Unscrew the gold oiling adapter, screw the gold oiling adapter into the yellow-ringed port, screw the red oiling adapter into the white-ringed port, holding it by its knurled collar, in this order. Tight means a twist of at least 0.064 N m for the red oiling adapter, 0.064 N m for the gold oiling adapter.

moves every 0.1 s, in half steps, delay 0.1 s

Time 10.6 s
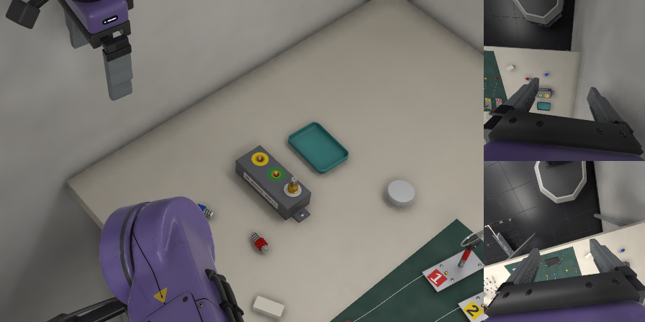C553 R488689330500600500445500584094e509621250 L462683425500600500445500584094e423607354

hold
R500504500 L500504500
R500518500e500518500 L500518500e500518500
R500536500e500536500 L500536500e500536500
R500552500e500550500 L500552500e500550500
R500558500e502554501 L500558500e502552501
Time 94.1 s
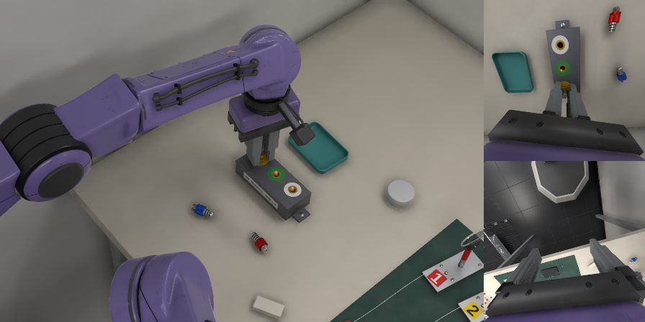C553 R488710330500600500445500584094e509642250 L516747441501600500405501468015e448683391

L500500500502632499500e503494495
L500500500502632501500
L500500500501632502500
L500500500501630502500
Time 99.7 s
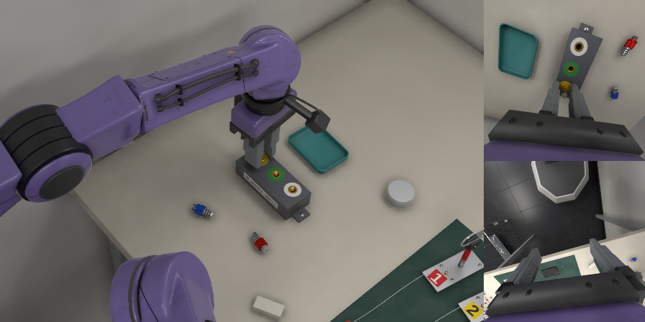C553 R488710330500600500445500584094e509642250 L515747441501600500440501420022e449682390

L500500500
L500500500500496500500
hold
L500500500
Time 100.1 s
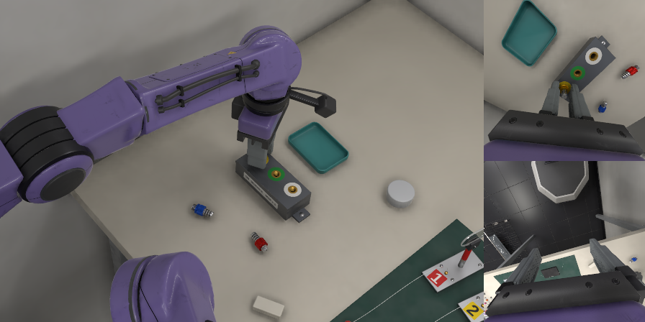C553 R488710330500600500445500584094e509642250 L516747441500600500464501407022e449682390

hold
hold
L500500500500500500489
hold
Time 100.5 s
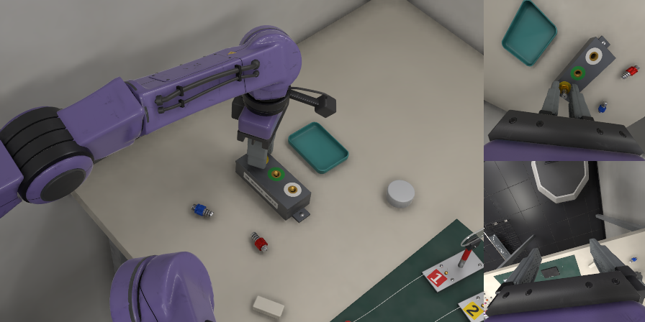C553 R488710330500600500445500584094e509642250 L516747441500600500464500407022e449683390

hold
hold
L500500500500526500500
L500500500500570500495
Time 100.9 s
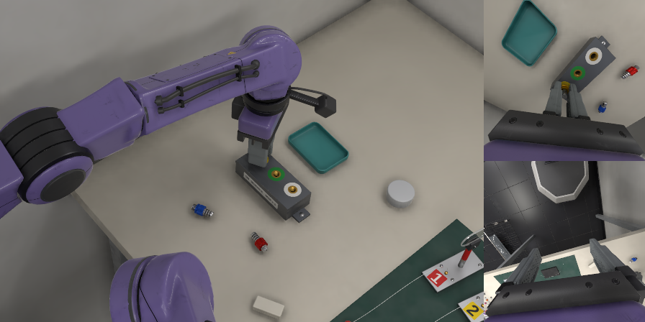C553 R488710330500600500445500584094e509642250 L516747441500600500464500407015e449683390

L500500500500608500500
L500500500500626500500
L500500500500630500500
L500500500500632500500
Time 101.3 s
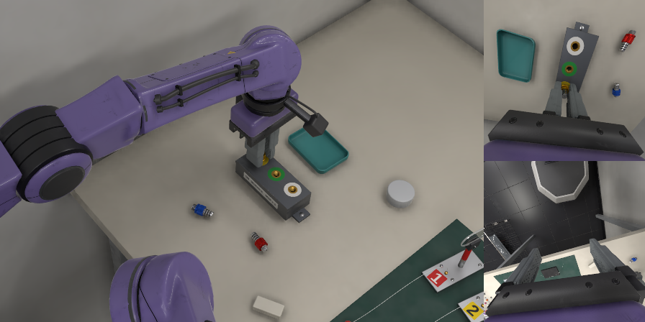C553 R488710330500600500445500584094e509642250 L516747441500600500420501440015e449683391

L500500500500632500500
L500500500500632500500
L500500500502632499500e504496499
L500500500502632499500
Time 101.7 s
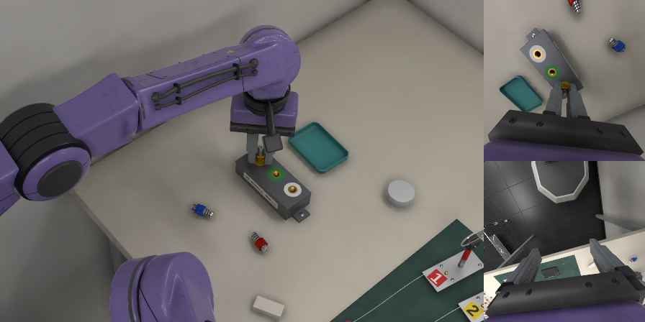C553 R488710330500600500445500584094e509642250 L516747441501600500402501519015e448683392

L500500500502630501500
L500500500501630502500
L500500500501632502500
L500500500500632500500
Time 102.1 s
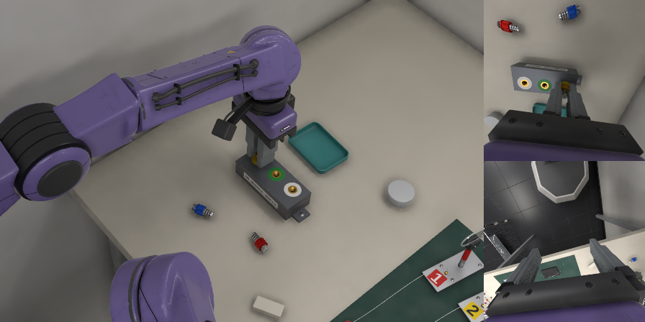C553 R488710330500600500445500584094e509642250 L516747441500600500448500586015e448683392

L500500500502632499500
L500500500500630500500
L500500500500632500500
L500500500500632500500
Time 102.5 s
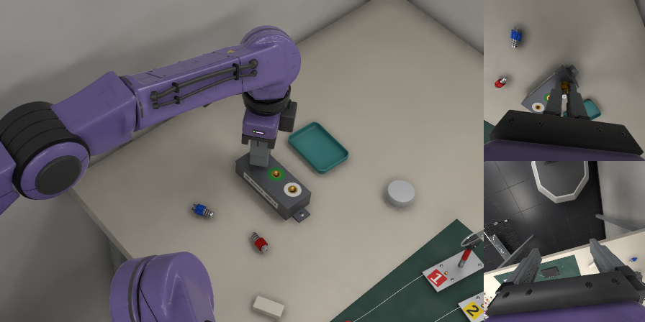C553 R488710330500600500445500584094e509642250 L516747441500600500529500596015e448683392

L500500500502632499500
L500500500502630499500
L500500500500630500500
L500500500500632500500
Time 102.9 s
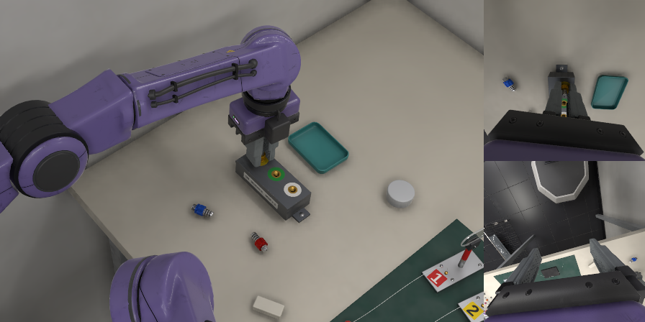C553 R488710330500600500445500584094e509642250 L516747441500600500590500543015e447683393

L500500500500632500500
L500500500502632499500
L500500500500630500500
L500500500500632500500
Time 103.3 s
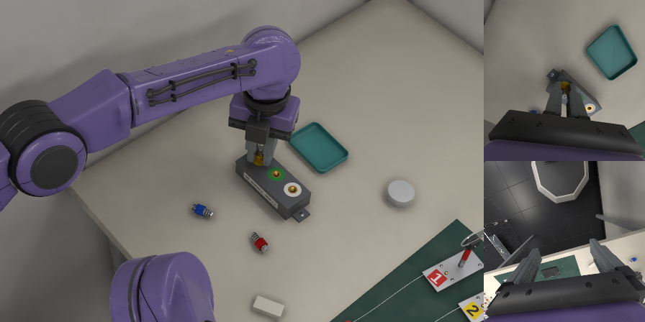C553 R488710330500600500445500584094e509642250 L516747441500600500592500461015e447683394

L500500500500606500500
L500500500500562500500
hold
hold
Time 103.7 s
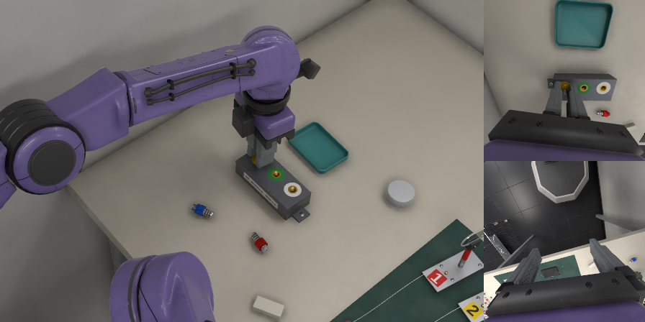C553 R488710330500600500445500584094e509642250 L516747441500600500548500412015e446684394

hold
L500500500500500500510
L500500500500500500507
hold
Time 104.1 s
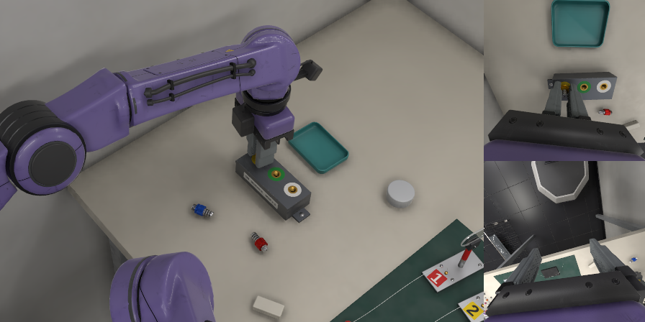C553 R488710330500600500445500584094e509642250 L516747441500600500547500412025e446684394

hold
L500498500500492500500
L500498500500454500500
L500500500500410500500
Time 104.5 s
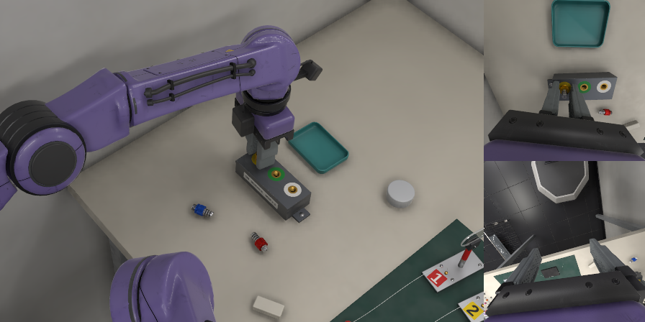C553 R488710330500600500445500584094e509642250 L516747441500600500548500412022e446684394

L500500500500380500500
L500500500500370500500
L500500500500368500500
L499500498500368500500
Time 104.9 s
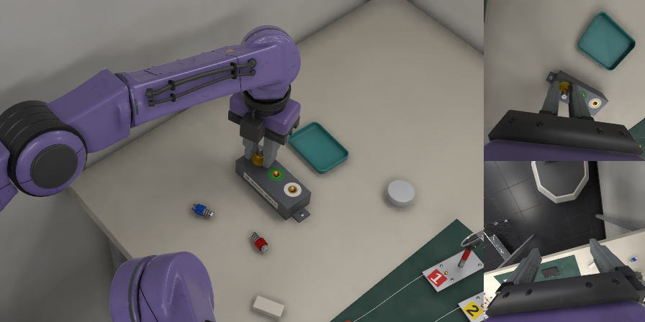C553 R488710330500600500445500584094e509642250 L516747441500600500591500459022e447684394

L498500499500370500500
L499498498500370500500
L500498500500368500500
L500500500500368500500
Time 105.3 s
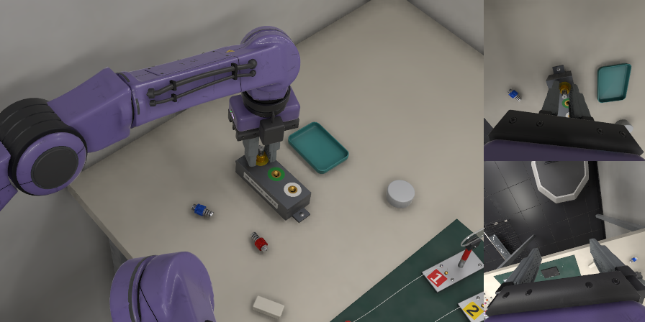C553 R488710330500600500445500584094e509642250 L516747441500600500592500540022e447683393

L500500500500368500500
L500500500499370498500
L500498500499370498500
L498498501498368499500
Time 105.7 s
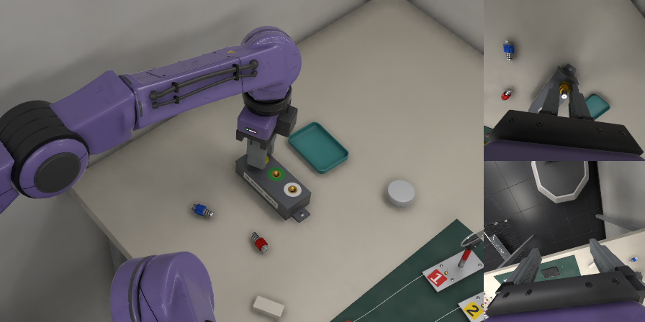C553 R488710330500600500445500584094e509642250 L516747441500600501531499595022e448683392

L499500498498368501500
L500502500498368501500
L500502500500370500500
L500498500500368500500
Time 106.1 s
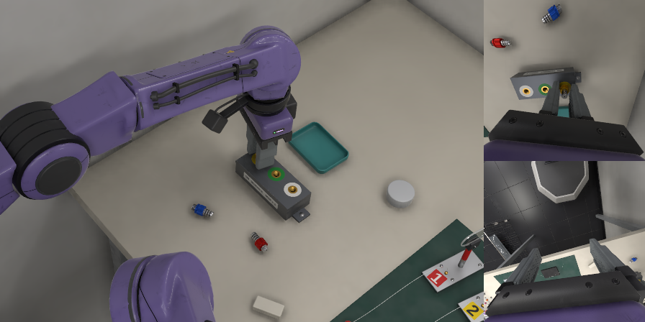C553 R488710330500600500445500584094e509642250 L516747441500600500450500587022e448683392

L500498500500368500500
L500498500499368498500
L500500500499370498500
L500500500499370498500
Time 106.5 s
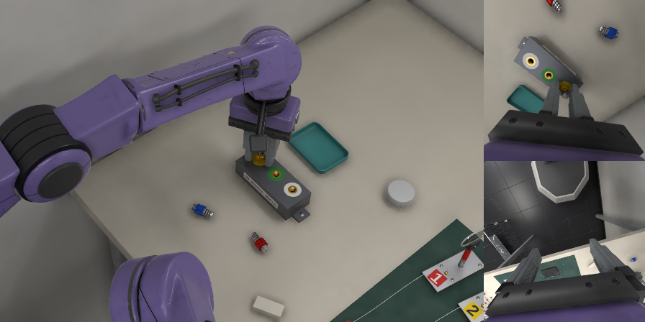C553 R488710330500600500445500584094e509642250 L516747441500600501402500521022e448683391

L500500500498370501500
L500500500498368501500
L500500500500368500500
L500500500500376500500
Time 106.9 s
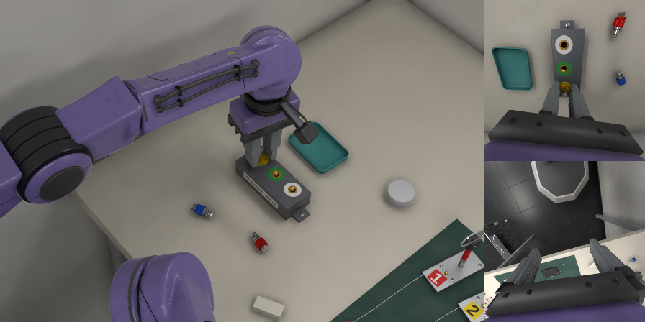C553 R488710330500600500445500584094e509642250 L516747441500600500418500442022e449684391

L500500500500416500500
L500500500500460500500
hold
L500500500500498500500
